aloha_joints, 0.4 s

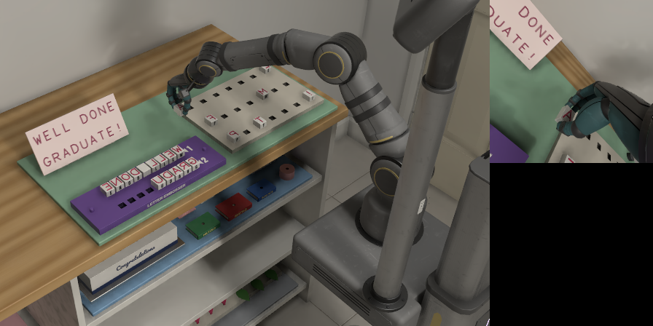R joints -5 37 15 80 -33 31 36, 624 142 82, 0 0 -100, 100 3 0, 24, tips 13 20 104, 18 57 105, 3 57 105. Torso joints 523. Base. Camera -519 987 1146, 55 -51 -66, -66 -75 3
[-0.087, 0.644, 0.257, 1.392, -0.569, 0.545, 0.622, 0.30, 0.013, 0.020, 0.104, 0.018, 0.057, 0.105, 0.003, 0.057, 0.105, 0.523, 0.000, 0.000, 0.000]

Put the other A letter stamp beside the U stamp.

[-0.393, 0.571, 0.156, 1.493, -0.680, 0.594, 0.951, 0.12, 0.014, 0.030, 0.102, 0.018, 0.050, 0.104, 0.003, 0.055, 0.104, 0.523, 0.000, 0.000, 0.000]
